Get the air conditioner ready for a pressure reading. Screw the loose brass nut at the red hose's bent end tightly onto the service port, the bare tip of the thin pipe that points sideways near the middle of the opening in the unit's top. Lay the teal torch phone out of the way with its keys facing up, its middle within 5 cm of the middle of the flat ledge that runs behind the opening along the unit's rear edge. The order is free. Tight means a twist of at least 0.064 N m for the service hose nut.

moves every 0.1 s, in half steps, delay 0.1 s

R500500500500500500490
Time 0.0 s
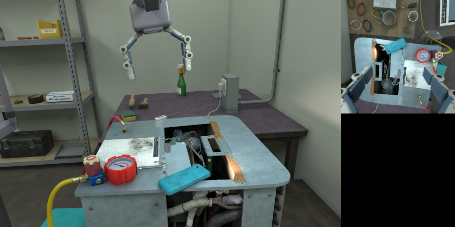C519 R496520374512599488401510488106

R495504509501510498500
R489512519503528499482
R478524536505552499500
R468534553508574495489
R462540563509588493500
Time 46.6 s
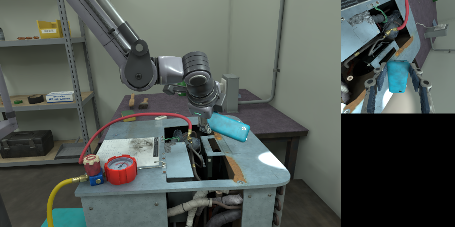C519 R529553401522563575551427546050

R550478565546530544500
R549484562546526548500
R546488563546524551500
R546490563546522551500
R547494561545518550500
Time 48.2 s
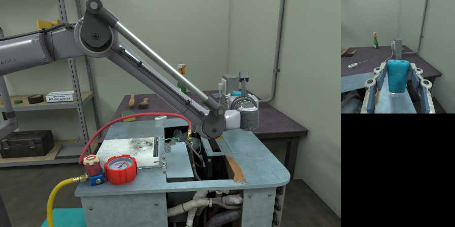C519 R555552435519507598598500481050

R499512490
R497514482
R495512474
R493508468
R493508461497500501500
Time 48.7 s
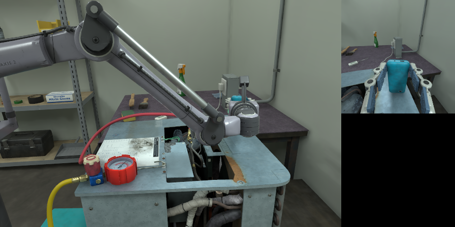C519 R555555431519507598598500481050

R493510461495500501500
R494514459487500502500
R492516458477500503500
R491520460467500504500
R493522461461500507500
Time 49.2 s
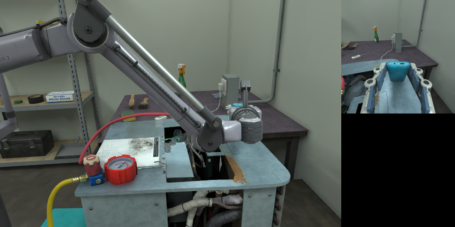C519 R552559420519519596598500481050

R494526466455500508500
R495528469451500508500
R495530474448500509500
R495532478450500510500
R497534482453500509500
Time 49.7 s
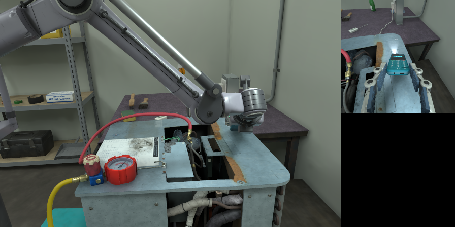C519 R551566411515559579598500481051

R498534485455500508500
R500532488462500505500
R500530493469500505500
R500524496476500504500
R499518497485500502500
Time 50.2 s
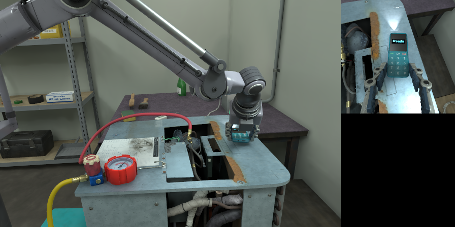C519 R550575408510584554598500482051

R498510499492500502500
hold
R500502500
R500502500500500500500
hold
R500502500500500500520
